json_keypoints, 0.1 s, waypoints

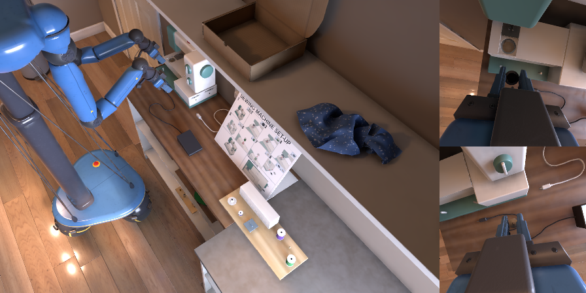R 498 -219 931, 49 -14 -86, -28 -96 -1, 19. L 624 -1 916, 49 -8 -87, -17 -99 0, 30. Base. Camera -210 -1314 2168, 42 42 -81, 71 -70 0
{"right": {"points": [439.6, -202.9, 1034.4, 503.3, -200.3, 930.8, 492.5, -237.9, 930.6]}, "left": {"points": [564.9, 8.9, 1020.0, 619.4, -26.1, 915.9, 627.9, 23.4, 915.9]}, "base": [0.0, 0.0, 0.000]}

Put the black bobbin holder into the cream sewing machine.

{"right": {"points": [439.6, -202.5, 1034.2, 500.7, -209.1, 930.6, 495.1, -228.4, 930.5]}, "left": {"points": [624.2, 13.1, 1016.1, 680.9, -7.5, 911.9, 684.5, 13.2, 911.9]}, "base": [-0.5, 0.4, 0.000]}
